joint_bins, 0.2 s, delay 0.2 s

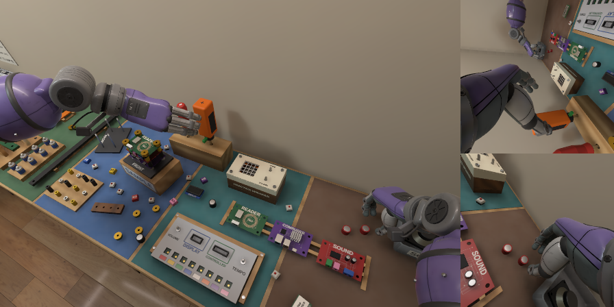R joints 59 45 -28 72 69 -60 -29, 582 -328 48, 0 0 -100, 86 51 0, 32, tips 14 23 125, 24 71 126, 7 70 125, -10 40 66. L joints 79 64 -57 116 84 -41 -66, 532 155 231, 71 -8 -70, 8 100 -3, 80, tips 15 1 124, 21 -94 125, 4 -94 126, -13 -95 122. Torso joints 455. Base. Camera 182 -197 630, 58 36 -74, 45 -89 -7

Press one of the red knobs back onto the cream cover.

121 128 128 132 126 134 127 86 128 128 128 128 128 128 128 128 128 128 128 128 128 128 128 128 128 128 128 212 128 128 128 128 128 128 128 128 128 128 128 128 128 128 128 128
